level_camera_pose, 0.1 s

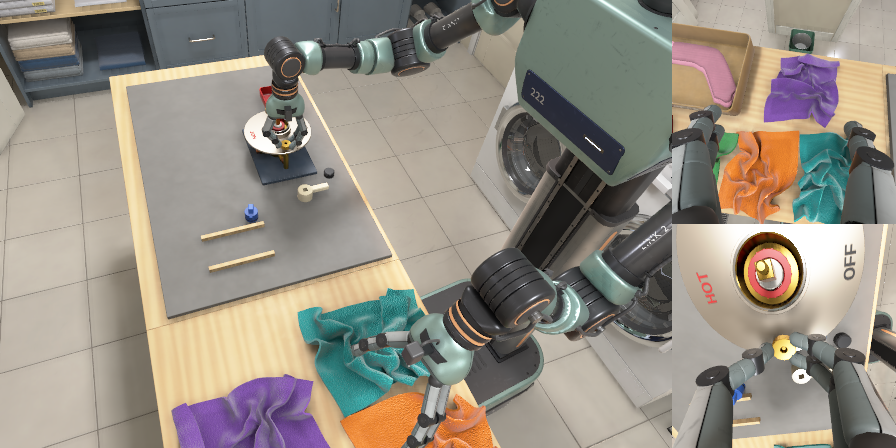R -67 819 913, 0 100 0, 97 0 25, 15, tips 0 -19 145, 12 14 146, -12 13 146. L 116 654 229, -52 82 -26, -45 0 89, 126, tips 0 75 145, 12 -74 147, -12 -74 147. Base. Camera 933, 6 78 62, 100 -7 0
R483705478500600500597500525015t500500500i500500500m500500500 L529664307448582474455500589126t500500500i500500500m500500500 B500500500

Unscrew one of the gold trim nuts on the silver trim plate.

R484705478500600500598500522001t500501500i500500501m500499500
